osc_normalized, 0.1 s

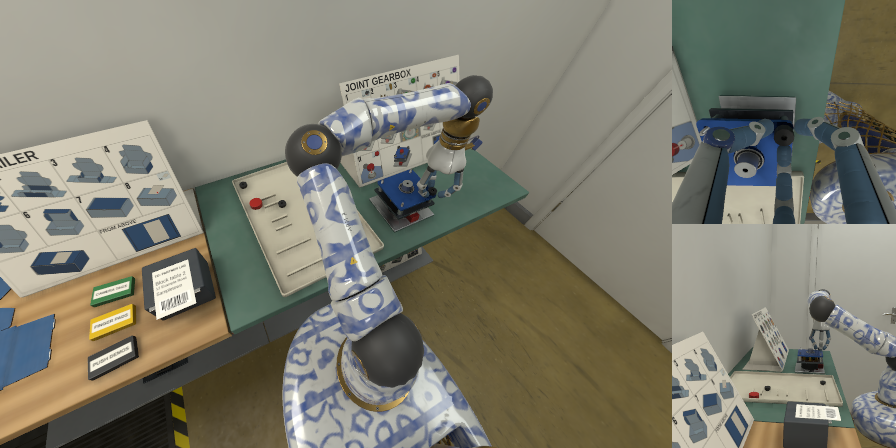R 339 -340 99, 0 0 -100, -88 48 0, 28, tips 0 -22 146, 19 11 146, -19 11 146. Base. Camera 6 118 612, 54 -27 -80, -45 -89 0

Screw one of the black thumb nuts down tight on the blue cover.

[0.000, 0.000, 0.000, 0.000, 0.000, 0.000, 0.73, 0.000, 0.000, 0.000, 0.000, 0.000, 0.000, 0.000, 0.000, 0.000, 0.000, 0.000, 0.000]
